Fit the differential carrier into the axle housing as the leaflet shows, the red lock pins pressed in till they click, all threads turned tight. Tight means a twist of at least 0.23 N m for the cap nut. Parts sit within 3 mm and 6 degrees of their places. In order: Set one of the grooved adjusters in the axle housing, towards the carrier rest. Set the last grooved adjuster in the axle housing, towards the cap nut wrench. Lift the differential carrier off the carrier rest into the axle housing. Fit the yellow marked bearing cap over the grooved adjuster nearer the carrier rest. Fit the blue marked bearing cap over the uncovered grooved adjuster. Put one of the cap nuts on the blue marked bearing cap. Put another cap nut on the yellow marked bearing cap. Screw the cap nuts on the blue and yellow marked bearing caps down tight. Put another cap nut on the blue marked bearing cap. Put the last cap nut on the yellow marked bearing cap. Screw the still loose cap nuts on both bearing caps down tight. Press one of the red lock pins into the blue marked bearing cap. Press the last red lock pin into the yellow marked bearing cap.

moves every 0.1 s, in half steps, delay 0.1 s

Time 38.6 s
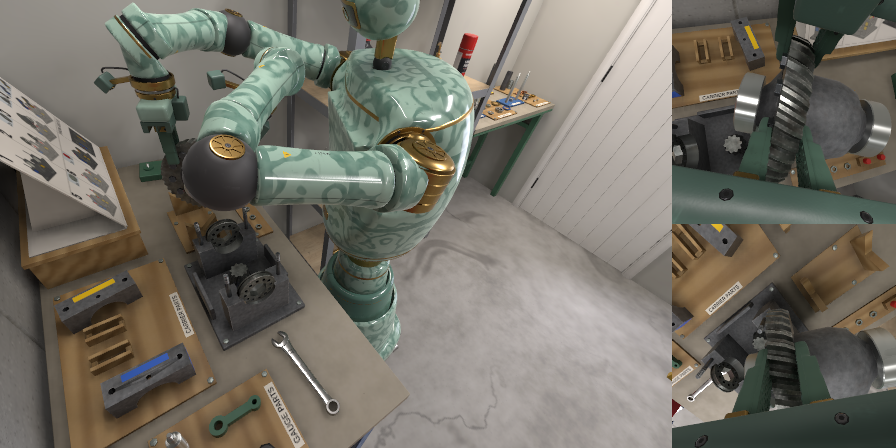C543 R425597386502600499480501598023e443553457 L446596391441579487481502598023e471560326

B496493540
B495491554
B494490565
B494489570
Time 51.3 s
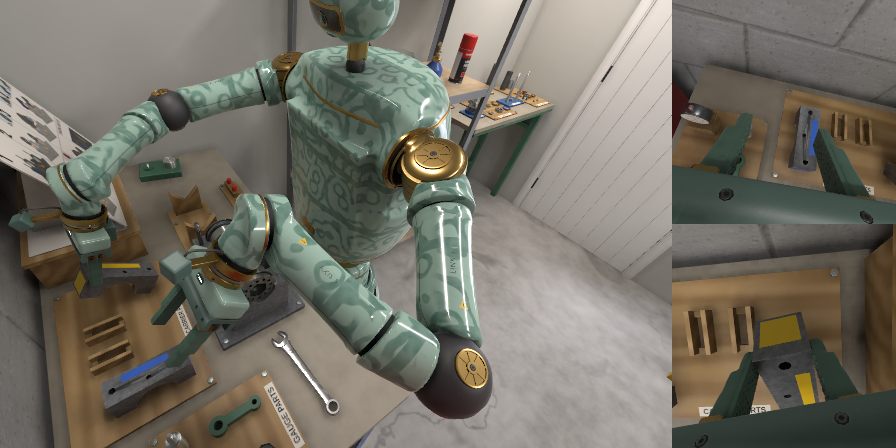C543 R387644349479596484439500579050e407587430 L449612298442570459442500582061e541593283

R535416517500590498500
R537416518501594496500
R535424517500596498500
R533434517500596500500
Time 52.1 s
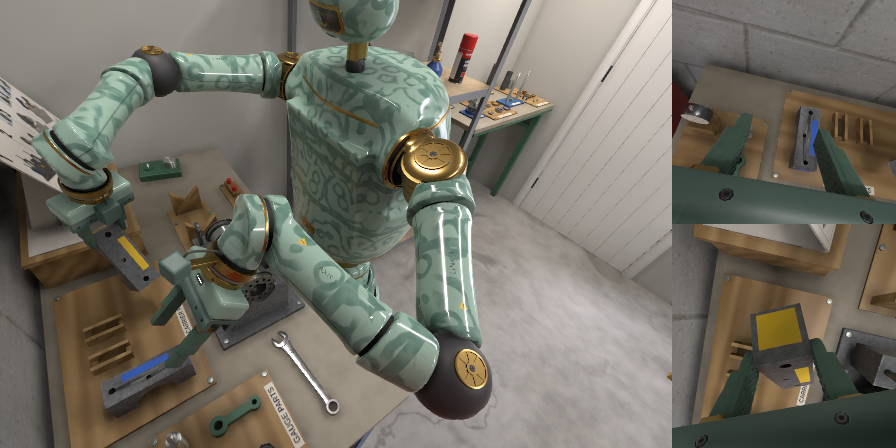C543 R398623356479597515556499583050e411565420 L449612298442570459442500582061e541593283

R537442528498596502500
R538452534498596500500
R541460539498596500500
R540470543498596500500
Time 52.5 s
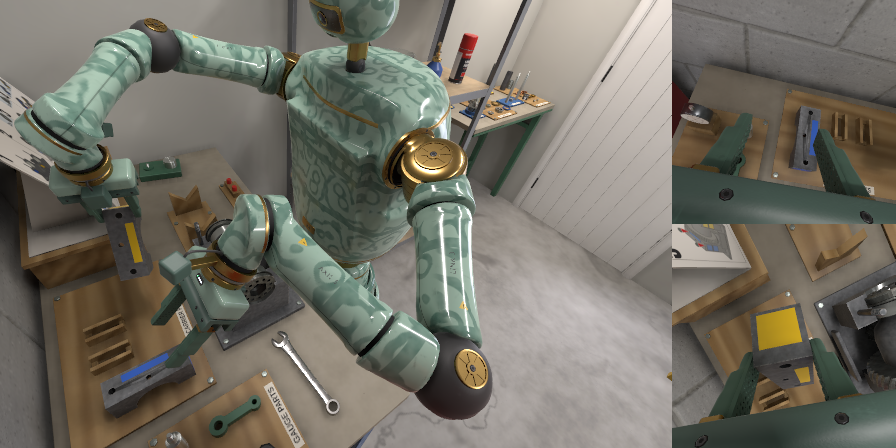C543 R405615362493596526596500527050e414553420 L449612298442570459442500582061e541593283

R539478547498596500500
R537486548498596500500e483474564
R535488548498594500500e475490572
R534490546496588499500
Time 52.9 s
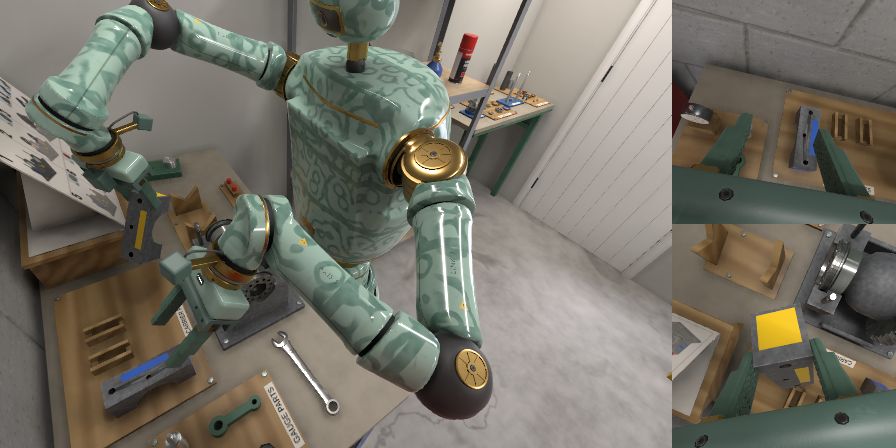C543 R414614373512596524588501452050e411546433 L449612298442570459442500582061e541593283

R531488539496578499500
R522488525498550500500
R509484508
hold
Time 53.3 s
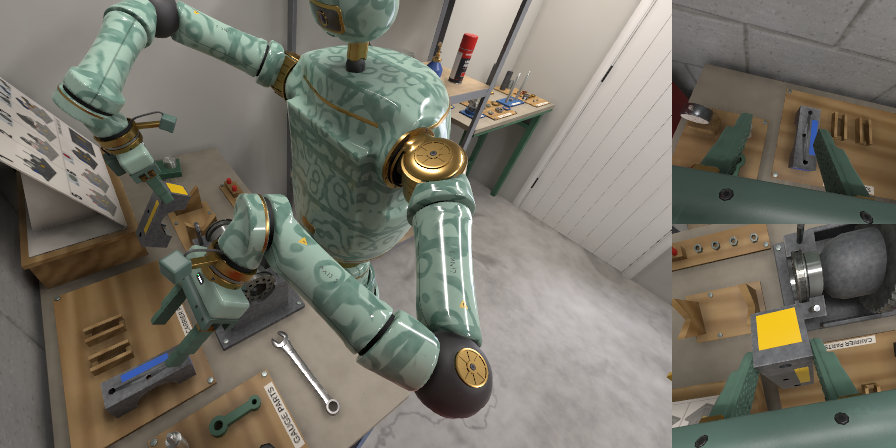C543 R419615381522596516557500418050e409544442 L449612298442570459442500582061e541593283

hold
R502486500497500504500
hold
B496500500
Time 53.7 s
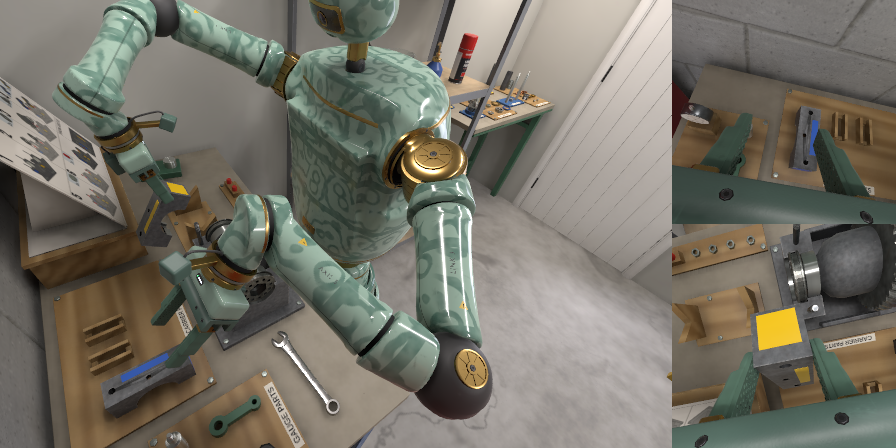C543 R418614380521596515557500418050e409543442 L449612298442570459442500582061e541593283

B483501500
B468503500
B456504500
B452505499
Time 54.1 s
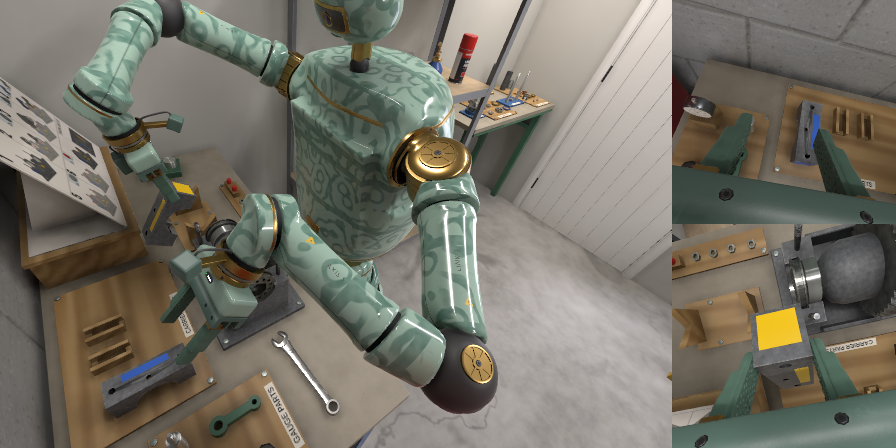C543 R425615384522596515558500418050e419543448 L456613302442571459442500582061e551593289

B458504500
B472502501
hold
hold
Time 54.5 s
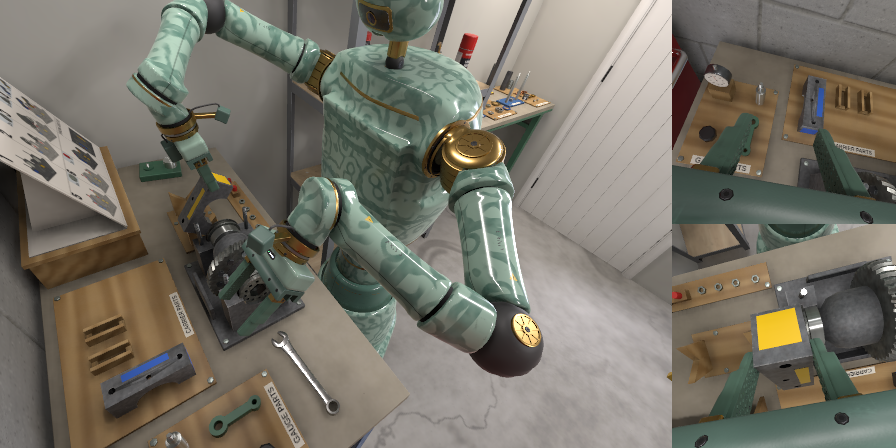C543 R439614392519597513557500418050e429543454 L471612310442570459442500582061e561593295

hold
hold
hold
hold
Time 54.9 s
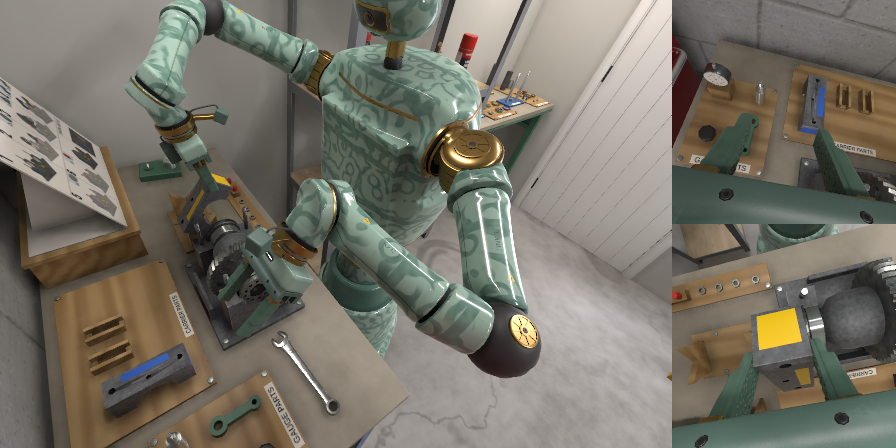C543 R439614392520597514557500418050e429543454 L470612310442570459442500582061e561593295

hold
R496488497500500502500
R493486494
R484484489
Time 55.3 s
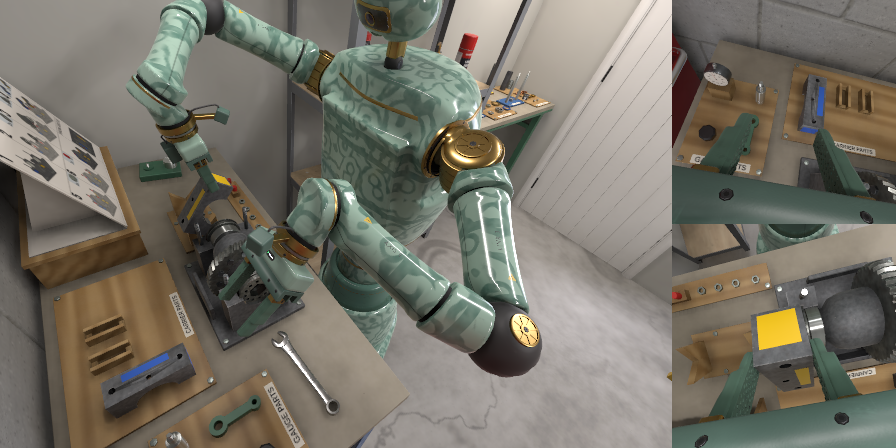C543 R438614391520597514557500418050e430543453 L470612310442570459442500582061e561593295

R478482485e496514491
R473482484
R470482486
R467478491
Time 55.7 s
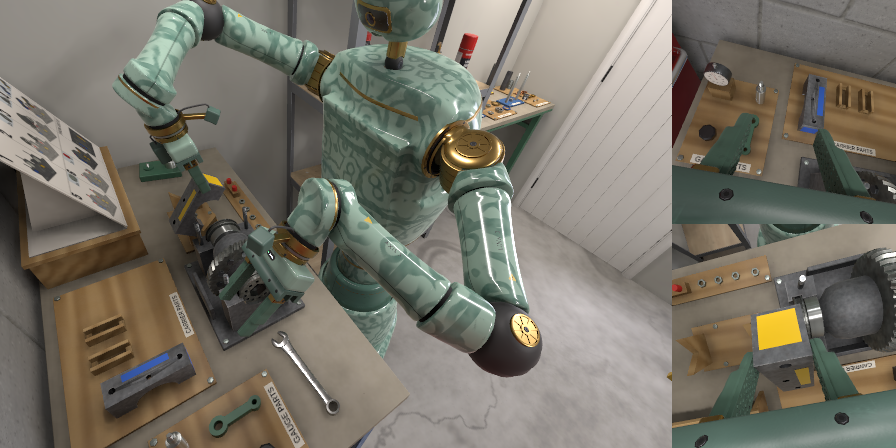C543 R434613389520597515557500418050e429546452 L470612310442570459442500582061e561593295

R463474503
R452476525497500504500
R439478549497500505500
R436482565497500505500
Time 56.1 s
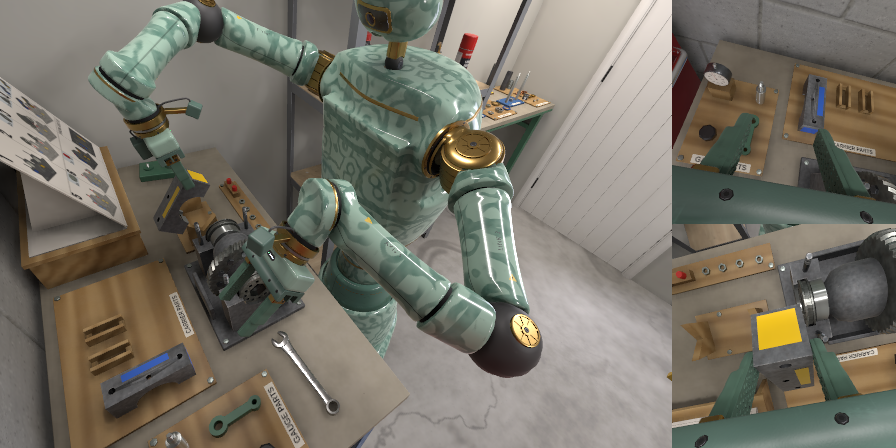C543 R424611391520597514558500418050e428547455 L470612310442570459442500582061e561593295

R437484571497500505500
R441488572497500505500
R440490574
R442490576497500505500
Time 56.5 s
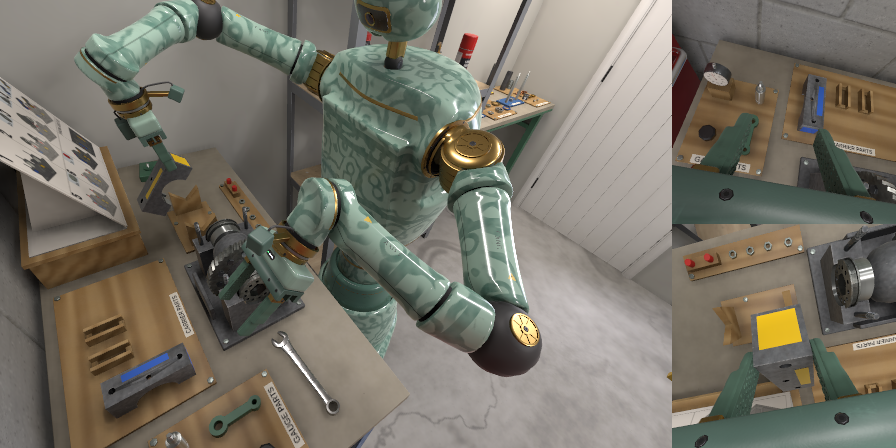C543 R410610405518598512557500418050e425549468 L470612310442570459442500582061e561593295

R442490576
R442490576497500505500
R442490574497500505500
R442490574497500505500
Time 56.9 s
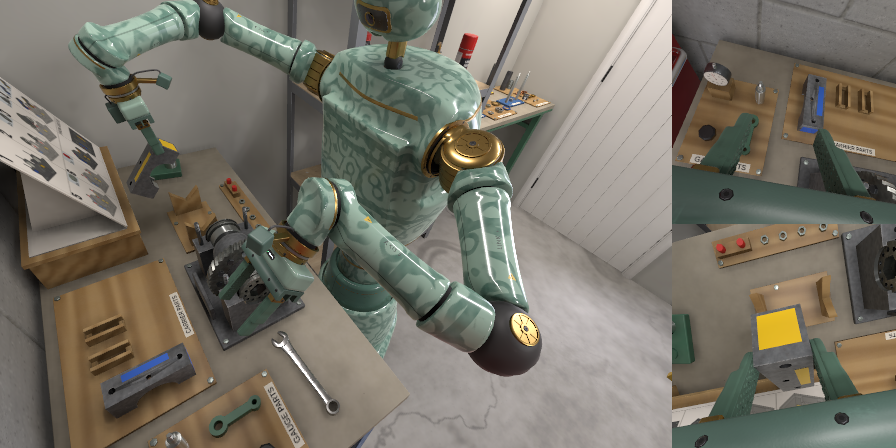C543 R397611421516598511558500418050e425552479 L470612310442570459442500582061e561593295

R442494574497500505500
R445506570
R450522563497502505500
R462546547
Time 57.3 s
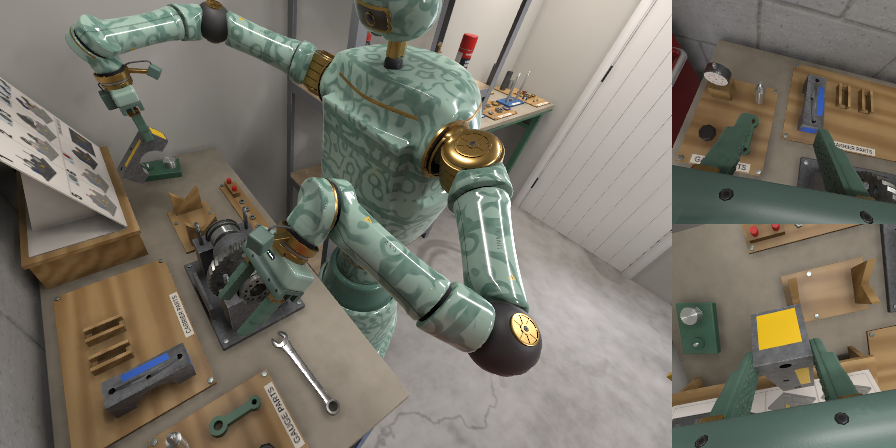C543 R385614437514598510558500418050e425557487 L470612310442570459442500582061e561593295

R475566532497500505500
R489576514
R497576504497500504500
R500562498497500505500
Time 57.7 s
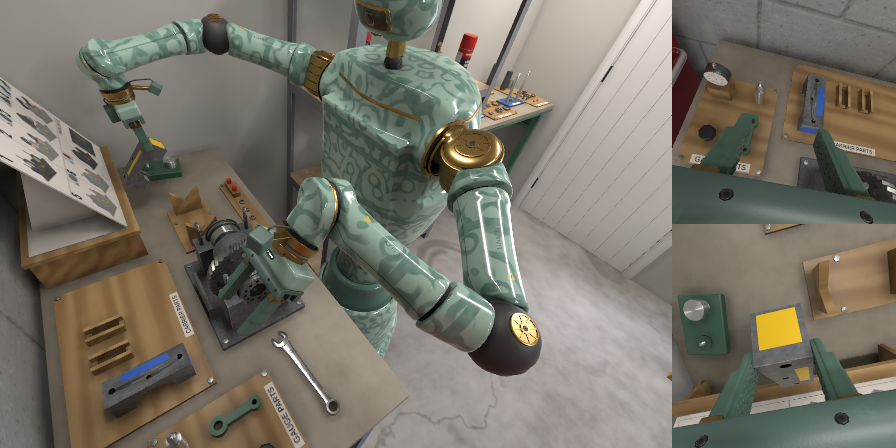C543 R380630443513599509557500418050e424566489 L470612310442570459442500582061e561593295

R502544498
R503516496
R503496495
hold
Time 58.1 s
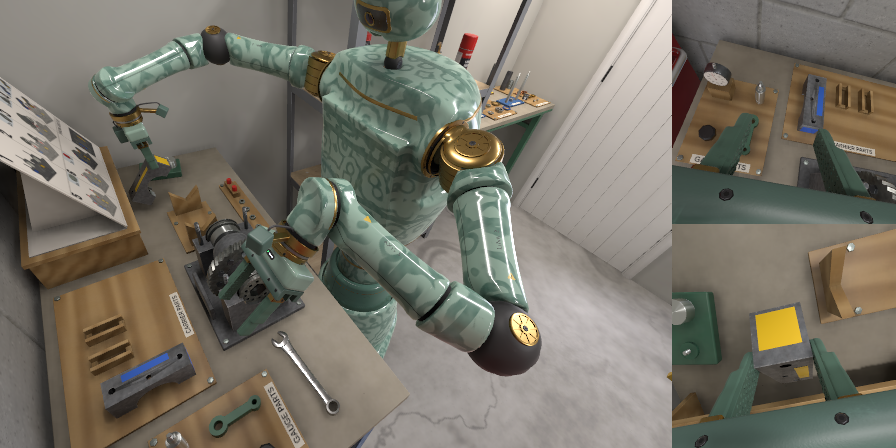C543 R379641444512599509557500418050e423570489 L470612310442570459442500582061e561593295

hold
hold
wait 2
R504484499
hold
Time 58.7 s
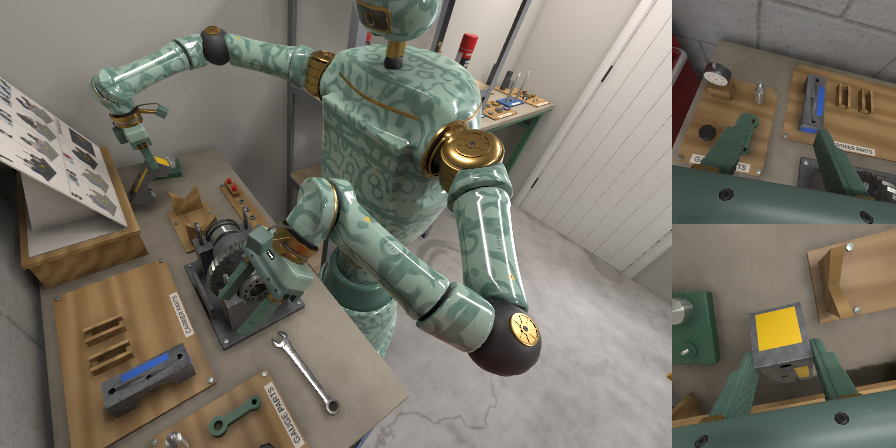C543 R379641443512599509557500418050e423570489 L470612310442570459442500582061e561593295

R502486498
hold
hold
R506496501e498498502
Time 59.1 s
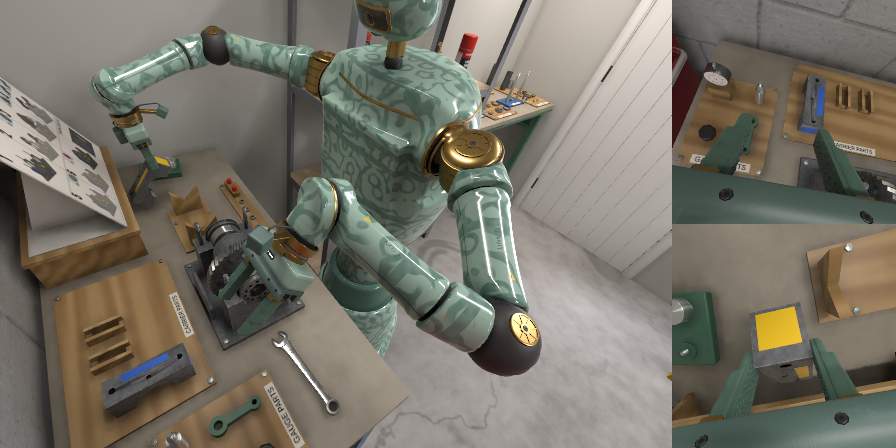C543 R380641443512599508557500418050e423570489 L470612310442570459442500582061e561593295

R507504504e501500506
R511510506e499502506
R511508506e502502511
R513506507e502506513
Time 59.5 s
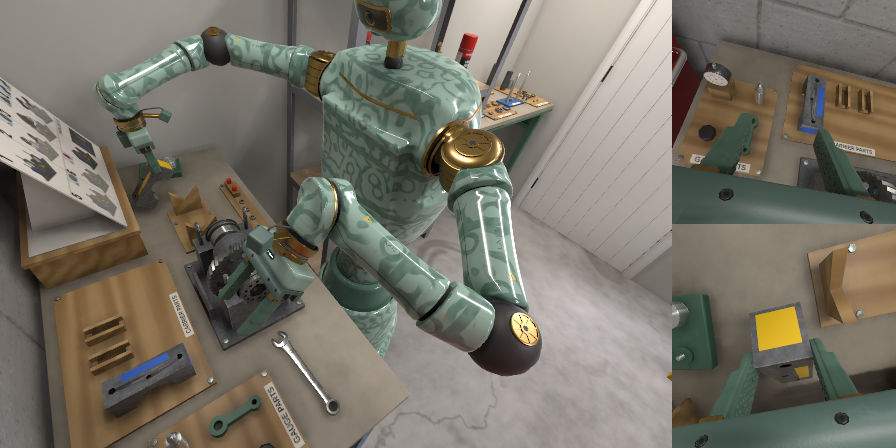C543 R381645444512599509558500418050e424571490 L470612310442570459442500582061e561593295

R515502507e503502515
R516500509e505498517
R520502512e503500515
R525506515e503502515
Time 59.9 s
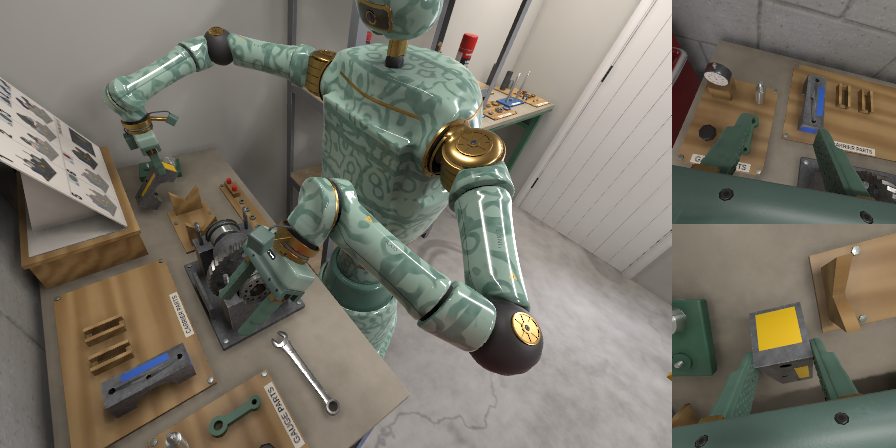C543 R383646445509599507557500418050e425571493 L470612310442570459442500582061e562593295

R531510520e503506517
R534514523e507504524
R538520526
R539524528
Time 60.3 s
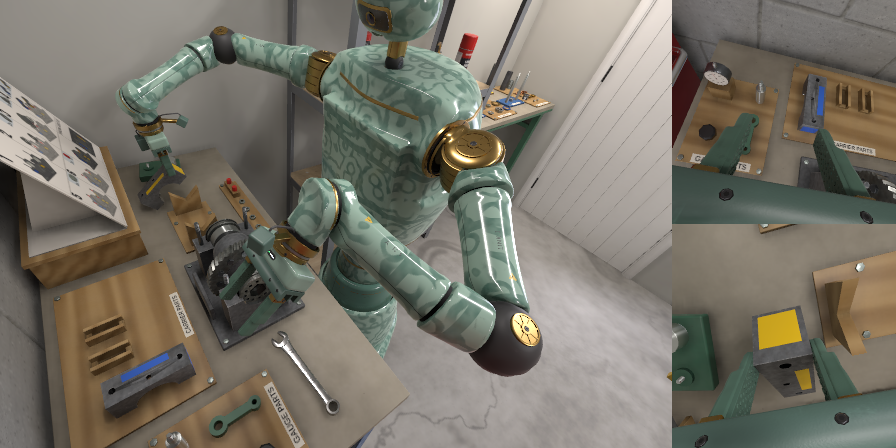C543 R390650450509599507557500418050e427572500 L470612310442570459442500582061e561593295

R539528528
R538532526
R536534524
R531536520
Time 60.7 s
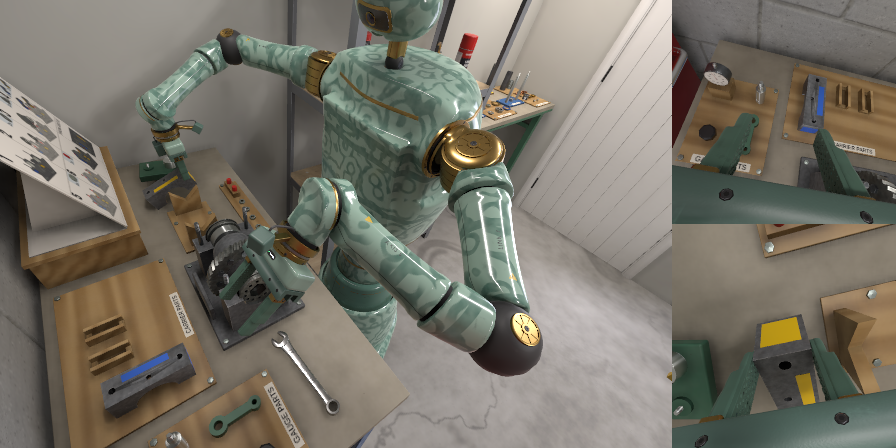C543 R397657455509599507557500418050e430575506 L470612310442570459442500582061e561593295

R527534518
R522530515
R518526512
R513522509
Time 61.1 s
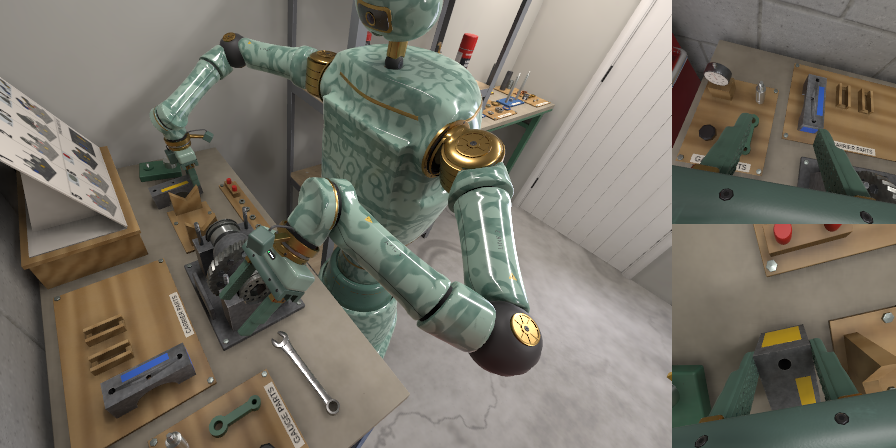C543 R401664457509599507557500418050e431577508 L470612310442570459442500582061e561593295

R511516506
R507510504
R507508504
hold
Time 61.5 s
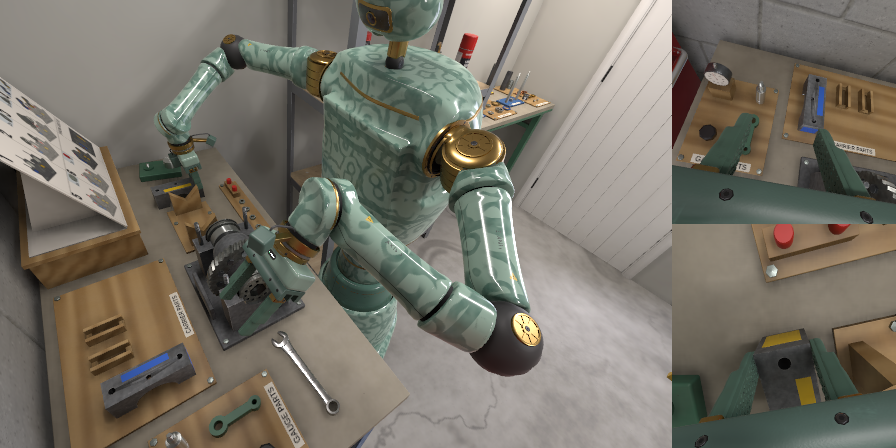C543 R402667458510599507557500418050e431578508 L470612310442570459442500582061e561593295

hold
R507514506503500496514
R504510503
R484502489503500495500
R466492475506500491500
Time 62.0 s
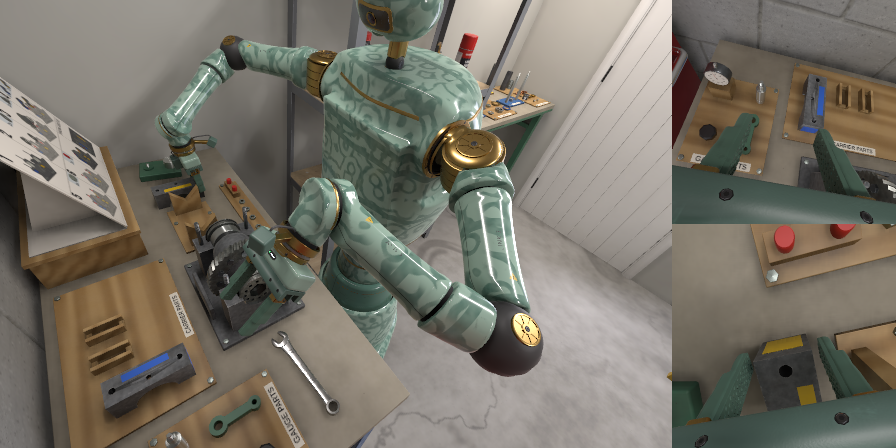C543 R402669458511599508557500418064e430579506 L470612310442570459442500582061e561593295

R457494469506500489500
R458496467506500491500
R461496470506500493500e477502432
R468496475506500493500
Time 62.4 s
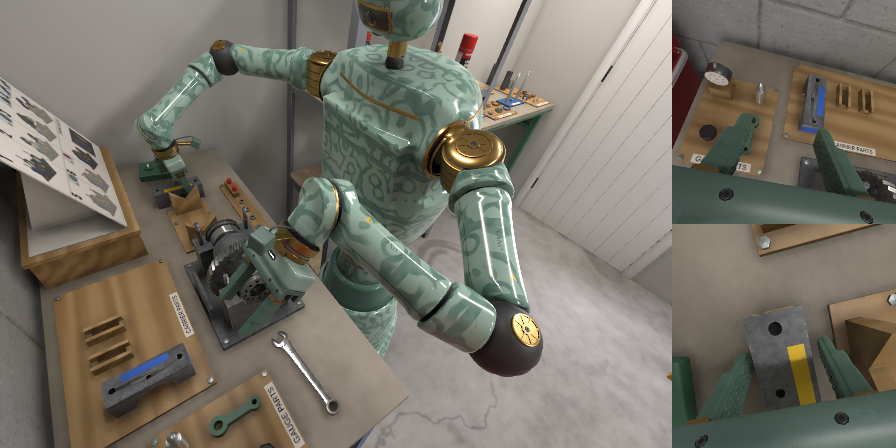C543 R393668452518597513557500418064e424580492 L470612310442570459442500582061e561593295

R480496486
hold
hold
hold
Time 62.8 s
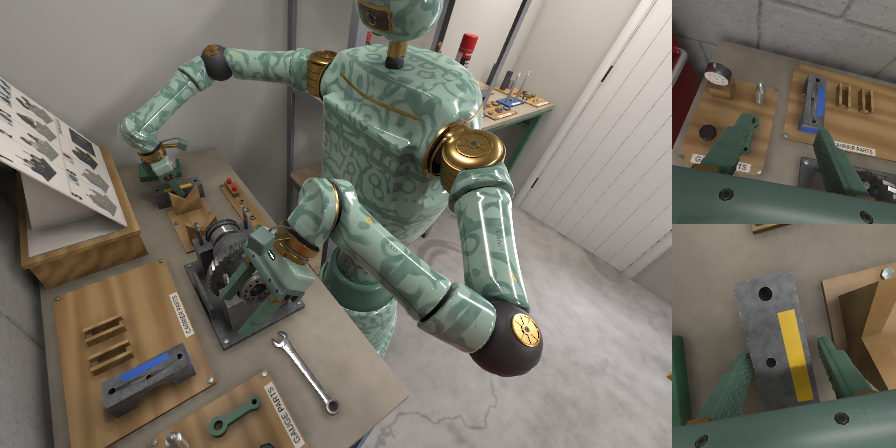C543 R390667449521597515557500418064e423580487 L470612310442570459442500582061e561593295

hold
hold
R500500502
hold
hold
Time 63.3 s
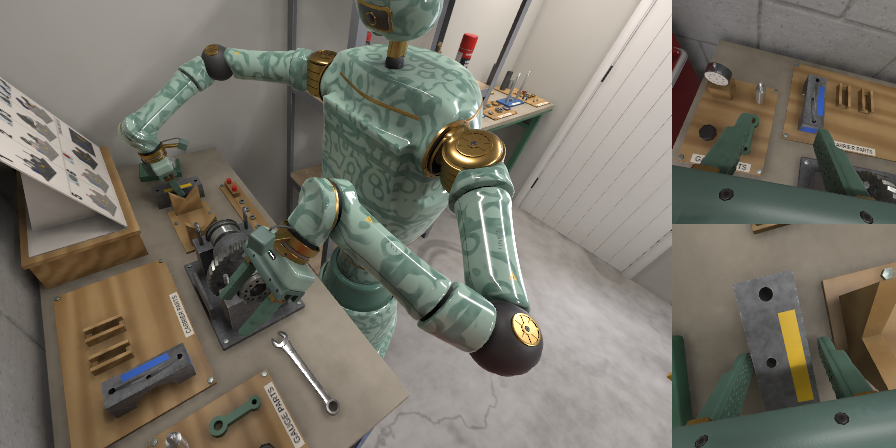C543 R390667449521597514557500418064e423580487 L470612310442570459442500582061e561593295

R500500500
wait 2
R502498500500500500460
R502498500500500500460
R500500500500500500460
R500500500500500500490
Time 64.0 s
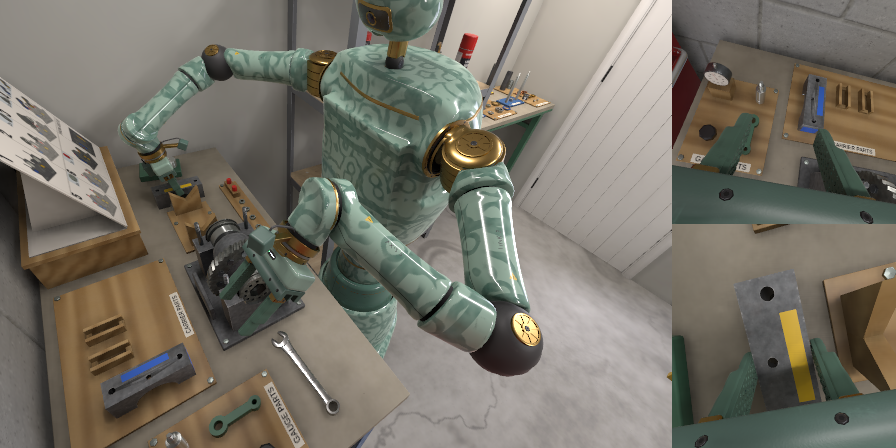C543 R390667450521597515557500418050e423581487 L470612310442570459442500582061e561593295

R500500500500500500490
R500500500500500500490
R500478500
R500438500
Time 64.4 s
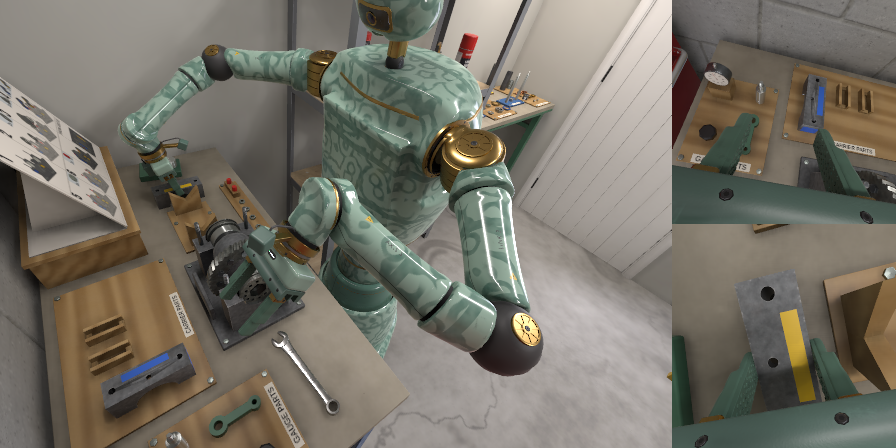C543 R390667450521597515557500418050e423580488 L470612310442570459442500582061e562593295

R500392498
R503364495
R510352482
R521358466
